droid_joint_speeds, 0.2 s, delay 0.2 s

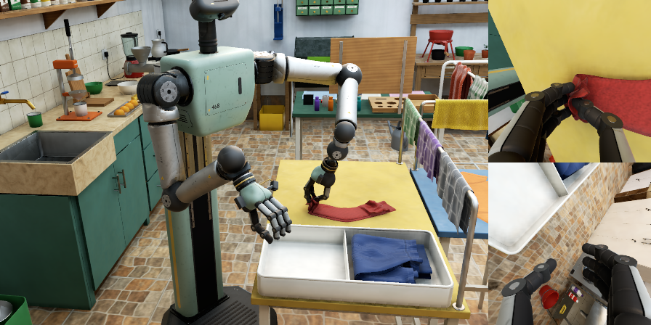R joints 7 4 -6 125 39 -90 -32, 579 -263 222, 66 0 -75, 75 0 66, 40, tips 0 -30 145, 23 28 147, 0 28 147, -23 28 147. L joints 82 51 -118 111 -67 6 -21, 317 259 48, -39 -9 -92, 90 18 -40, 4, tips 0 12 145, 23 -2 145, 0 -10 148, -23 -2 146. Torso joints 816. Base. Camera 1299 -1078 869, -66 65 -37, 71 70 -4

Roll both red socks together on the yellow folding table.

[0.00, 0.01, -0.01, 0.01, 0.00, 0.00, 0.01, 0.68, 0.000, 0.000, 0.000, 0.000, 0.000, 0.000, 0.000, 0.000, 0.000, 0.000, 0.000, 0.000, -0.07, -0.31, -0.05, -0.65, -0.21, 0.59, -0.39, 1.00, 0.000, 0.000, 0.000, 0.000, 0.000, 0.000, 0.000, 0.000, 0.000, 0.000, 0.000, 0.000, 0.000, 0.000, 0.000, 0.00]
